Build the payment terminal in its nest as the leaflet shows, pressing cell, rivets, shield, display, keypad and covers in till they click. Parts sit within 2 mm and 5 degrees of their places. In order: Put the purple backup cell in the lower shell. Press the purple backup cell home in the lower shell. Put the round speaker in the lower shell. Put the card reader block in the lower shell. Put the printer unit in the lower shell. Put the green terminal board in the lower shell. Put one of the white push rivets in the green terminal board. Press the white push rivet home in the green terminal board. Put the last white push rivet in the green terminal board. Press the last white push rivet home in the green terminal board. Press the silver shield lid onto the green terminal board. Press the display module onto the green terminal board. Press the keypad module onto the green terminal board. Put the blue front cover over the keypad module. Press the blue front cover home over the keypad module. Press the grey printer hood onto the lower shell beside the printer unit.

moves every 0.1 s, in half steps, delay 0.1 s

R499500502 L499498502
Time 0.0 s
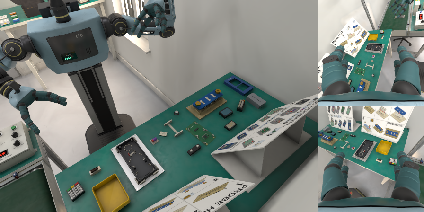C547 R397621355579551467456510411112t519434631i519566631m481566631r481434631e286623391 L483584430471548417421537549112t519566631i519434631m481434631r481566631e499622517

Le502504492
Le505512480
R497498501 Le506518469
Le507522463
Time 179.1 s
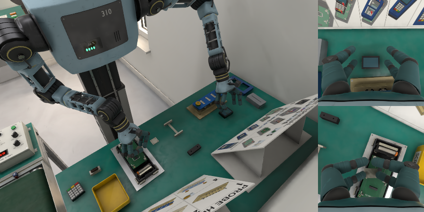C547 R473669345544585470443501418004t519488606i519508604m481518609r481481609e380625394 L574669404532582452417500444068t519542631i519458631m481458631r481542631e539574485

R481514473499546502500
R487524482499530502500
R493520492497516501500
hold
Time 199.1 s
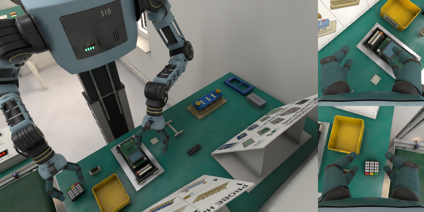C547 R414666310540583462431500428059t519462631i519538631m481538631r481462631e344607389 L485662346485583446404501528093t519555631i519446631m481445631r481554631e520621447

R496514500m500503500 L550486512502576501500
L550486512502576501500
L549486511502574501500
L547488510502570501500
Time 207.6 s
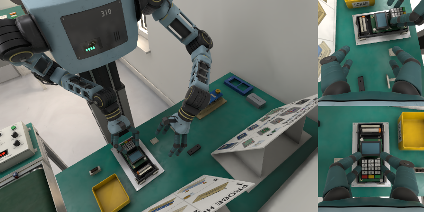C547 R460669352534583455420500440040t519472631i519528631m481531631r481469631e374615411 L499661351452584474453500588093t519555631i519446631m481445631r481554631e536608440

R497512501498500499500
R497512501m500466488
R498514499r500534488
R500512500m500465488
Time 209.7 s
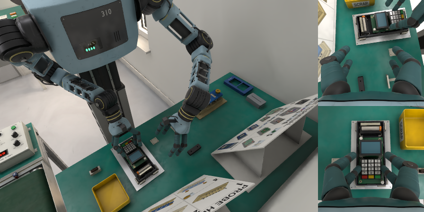C547 R460671351534582455420500440067t519457631i519541631m481531631r481469631e374615411 L499661351452584474453500588093t519555631i519446631m481445631r481554631e536608440

Rm500489498r500511498
Rm500491499r500508499
Rm500494499r500505499
Rm500497499r500502499
Rm500500499r500499500
Rm500503500r500497500
Rm500506500r500495500
Rm500508500r500493500
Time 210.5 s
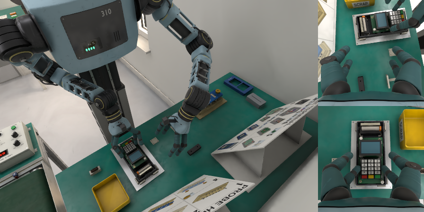C547 R460671351534582455420500440077t519453631i519546631m481533631r481466631e374615411 L499661351452584474453500588093t519555631i519446631m481445631r481554631e536608440

Rm500511500r500490500
Rm500510500r500490500
hold
hold
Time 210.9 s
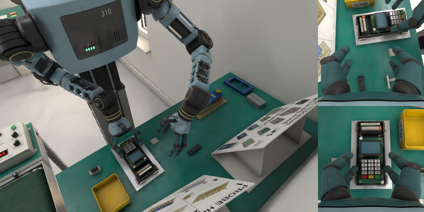C547 R460671351534582455420500440077t519453631i519546631m481543631r481457631e374615411 L499661351452584474453500588093t519555631i519446631m481445631r481554631e536608440

hold
R497476501 L514500517502508497500
R494454499 L532500536503514495500
R476442489498490499500e465494489 L555500561505524491500
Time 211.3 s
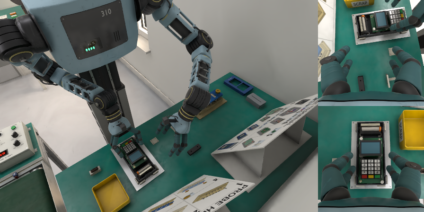C547 R460670351534582455420500440077t519453631i519546631m481546631r481453631e374615412 L500661352452584475454500589093t519555631i519446631m481445631r481554631e536608440

R454448479498478499500 L572500579504530489500
R435470468497464496500 L586500592505536487500
R424490460497456496500 L595502601506540485500
R421508453496452495500 L601502607507542483500
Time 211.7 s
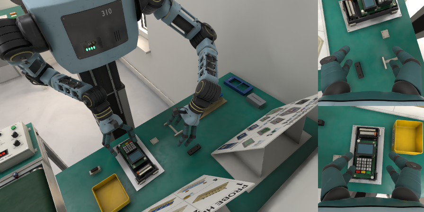C547 R454663348540582458428500431077t519453631i519546631m481546631r481453631e366613408 L512661364454587484469501595093t519555631i519446631m481445631r481554631e540603447

R418516450496452495500 L602500609505542482500
R415516448496452495500e373442363 L605500611504544481500
R411510450497454496500e377416351 L604500613504544481500
R407496453497454496500 L604502613503544483500
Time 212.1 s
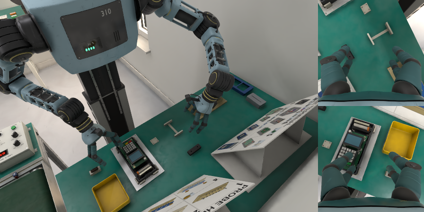C547 R441665341551580469448500414077t519453631i519547631m481547631r481453631e346609391 L528662381460592496491501600093t519555631i519446631m481445631r481554631e544596456

R407486457498454495500 L602502612501542482500
R416484462498454495500e432366371 L597502605500540484500
R426490464499458497500e463418456 L591500599500538484500
R431496464499460497500e487472536 L589500595500536484500
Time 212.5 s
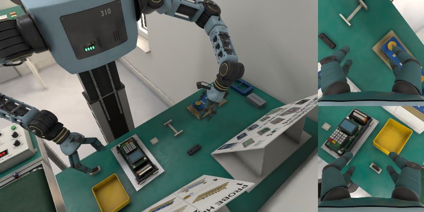C547 R427664334560578482471500404077t519453631i519547631m481547631r481453631e330589367 L544662398468595504513501599093t519555631i519446631m481445631r481554631e545587466

R427500462498458495500e499504568 L593502600498538483500
R420500462499456493500e501508551 L598502607495540484500
R418500459498452492500e505514528 L602500612495542484500
R417500456499452493500e508522514 L604500613495542484500
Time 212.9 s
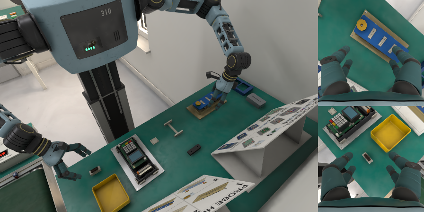C547 R416664329563578496494500400077t519453631i519547631m481547631r481453631e328586372 L559663414478597507533501594093t519555631i519446631m481445631r481554631e545579473

R420502455499454493500e517538507 L603500610494542483500
R428506460501458494500e522548501 L604500613494542483500
R443516471501466494500e526552499 L604500613491542483500
R461520480500476496500e524546495 L603500615490544485500
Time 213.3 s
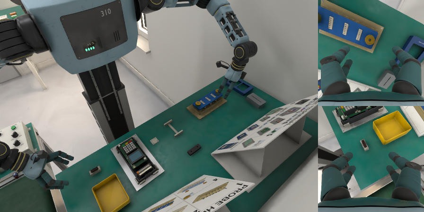C547 R403665322565575511518500402077t519453631i519547631m481547631r481453631e330590374 L575663431488599507554501584093t519555631i519446631m481445631r481554631e544570480

R477518492501486498500e516530495 L606502614490544485500
L602506609490542485500
L595514601491538488500
L575526583492530489500
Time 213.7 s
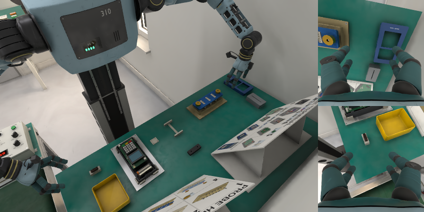C547 R400667320565574517526500403077t519453631i519547631m481546631r481453631e333596374 L592664448496600503572501570093t519555631i519446631m481445631r481554631e543565482

L549542555495520493500
L526546531497512494500
L509536512
hold
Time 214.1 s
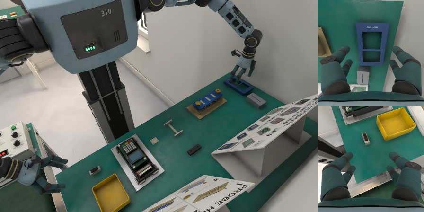C547 R400667320565574517526500403077t519453631i519547631m481546631r481453631e333596374 L600669457500600500579500561093t519555631i519446631m481445631r481554631e543569481

hold
hold
hold
hold
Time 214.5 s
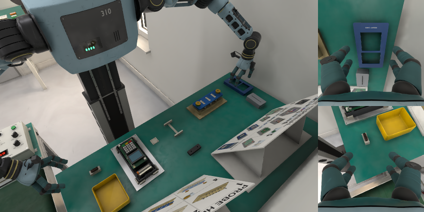C547 R400667320565574517526500403077t519453631i519547631m481546631r481453631e333596374 L600671457500600500580500561093t519555631i519446631m481445631r481554631e543571481

hold
hold
L498496499
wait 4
L497516501
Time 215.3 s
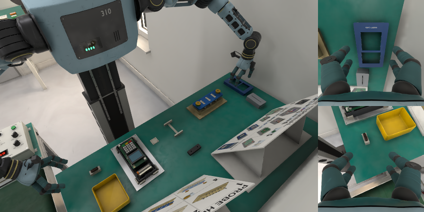C547 R400667320565574517526500403077t519453631i519547631m481546631r481453631e333596374 L600671457500600500580500561093t519555631i519446631m481445631r481554631e543570481

L496534503499498502500
L495548502
L495550502
L497544501
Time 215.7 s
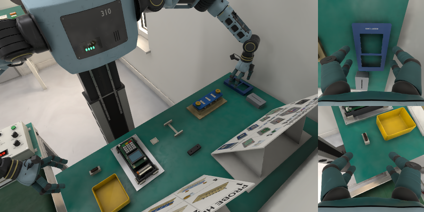C547 R400667320565574517526500403077t519453631i519547631m481547631r481453631e333596374 L600676457500600500579501561093t519555631i519446631m481445631r481554631e543574480

L497534501
L497522501
hold
hold
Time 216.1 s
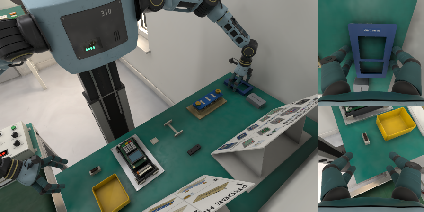C547 R400667320564574517526500403077t519453631i519547631m481547631r481453631e333596374 L600681458499600500579501561093t519555631i519446631m481445631r481554631e543579477

Lt500495500i500504500m500505500r500495500
hold
L500498500t500495500i500504500r500495500
Lt500495500i500505500m500505500r500495500
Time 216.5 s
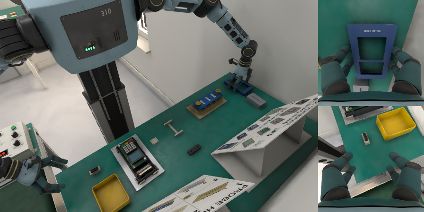C547 R400667320565574517526500403077t519453631i519547631m481546631r481453631e333596374 L600682458500600500579500561086t519551631i519448631m481449631r481551631e543579477

Li500505500m500505500r500496500
Lt500494501i500508501m500508501r500491501
Lt500483500i500526499m500526499r500474499
Lt500473497i500541494m500541494r500459493
L497496501t500476498i500537495m500537495r500463495
L497482501t500480499i500532497m500532497r500468497
L497464501t500485499i500526498m500526498r500475498
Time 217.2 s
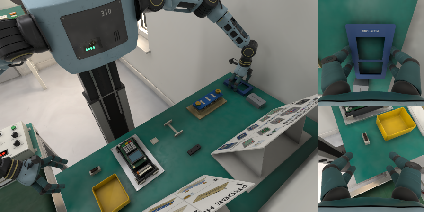C547 R400667320565574517526500403077t519453631i519547631m481547631r481453631e333596374 L600682458500600500579500561078t519546631i519452631m481452631r481546631e543579477

L500446500t500488500i500521499m500521499r500480499
L498438499t500490500i500517500m500517500r500484500
L498452499t500491500i500515500m500515500r500486500
L497470501t500492500i500514500m500514500r500487500
